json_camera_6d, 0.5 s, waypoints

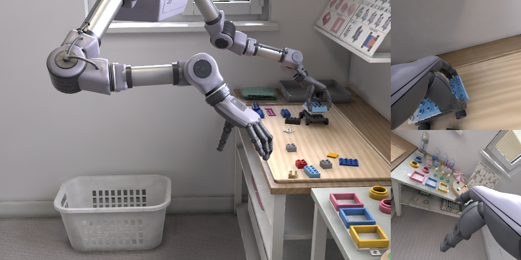R 118 47 1279, 1 94 34, 95 9 -29, 96, tips 15 -12 123, 26 105 124, 5 106 125, -16 106 122, -40 102 103. L 509 -91 2152, 5 99 -10, -99 4 -10, 57, tips 14 -9 124, 24 -81 125, 5 -81 125, -12 -43 56, -28 -40 51. Base. Camera 732, -1 -94 -34
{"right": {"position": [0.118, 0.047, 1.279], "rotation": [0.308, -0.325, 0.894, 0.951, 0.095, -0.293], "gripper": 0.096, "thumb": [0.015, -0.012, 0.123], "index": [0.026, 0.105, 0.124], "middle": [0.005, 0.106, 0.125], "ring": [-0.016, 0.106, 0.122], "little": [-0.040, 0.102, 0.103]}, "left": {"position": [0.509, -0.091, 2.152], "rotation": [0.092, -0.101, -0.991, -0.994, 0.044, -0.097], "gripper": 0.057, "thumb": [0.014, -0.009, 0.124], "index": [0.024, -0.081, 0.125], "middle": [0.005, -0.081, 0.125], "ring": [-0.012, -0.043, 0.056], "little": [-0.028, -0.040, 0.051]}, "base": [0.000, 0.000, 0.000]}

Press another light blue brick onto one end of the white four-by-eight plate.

{"right": {"position": [0.118, 0.047, 1.279], "rotation": [0.308, -0.325, 0.894, 0.951, 0.095, -0.293], "gripper": 0.096, "thumb": [0.015, -0.012, 0.123], "index": [0.026, 0.105, 0.124], "middle": [0.005, 0.106, 0.125], "ring": [-0.016, 0.106, 0.122], "little": [-0.040, 0.102, 0.103]}, "left": {"position": [0.509, -0.093, 2.154], "rotation": [0.089, -0.225, -0.970, -0.994, 0.034, -0.099], "gripper": 0.042, "thumb": [0.019, -0.054, 0.112], "index": [0.022, -0.058, 0.120], "middle": [0.005, -0.060, 0.119], "ring": [-0.012, -0.043, 0.056], "little": [-0.027, -0.040, 0.051]}, "base": [0.000, 0.000, 0.000]}
